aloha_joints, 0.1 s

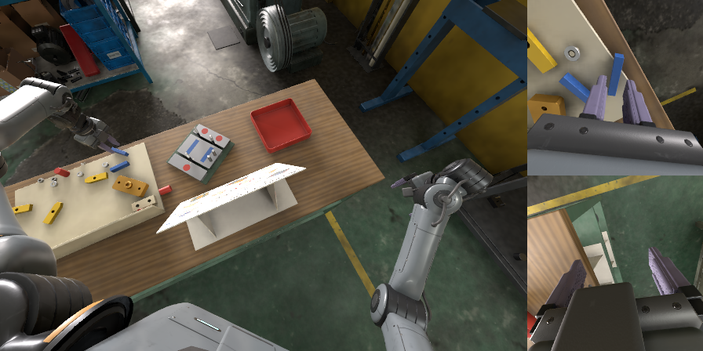R joints 25 12 -1 88 28 -115 18, 542 -360 126, 0 0 -100, -74 -67 0, 94. L joints 79 73 -115 49 -60 20 -16, 361 737 67, 0 0 -100, 100 4 0, 26. Torso joints 567. Base. Camera 212 21 775, 34 13 -93, 37 -93 0
[1.377, 1.275, -2.006, 0.853, -1.041, 0.347, -0.278, 0.28, 0.432, 0.214, -0.009, 1.529, 0.485, -2.011, 0.306, 1.00, 0.567, 0.000, 0.000, 0.000]

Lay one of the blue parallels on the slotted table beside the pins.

[1.307, 1.238, -2.004, 0.807, -0.984, 0.383, -0.258, 0.28, 0.432, 0.214, -0.009, 1.529, 0.485, -2.011, 0.306, 1.00, 0.567, 0.000, 0.000, 0.000]
